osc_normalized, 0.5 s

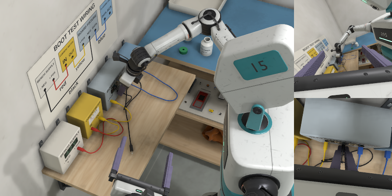R 557 -384 44, 36 -12 -93, -32 -95 0, 11. L 379 145 402, -5 -100 -7, -95 7 -32, 128. Camera 279 835 1427, 9 -65 -75, -99 -12 -1

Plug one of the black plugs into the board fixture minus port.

[0.001, 0.000, 0.000, 0.000, 0.000, 0.000, 0.53, -0.002, 0.000, 0.000, 0.000, 0.000, 0.000, -1.00]
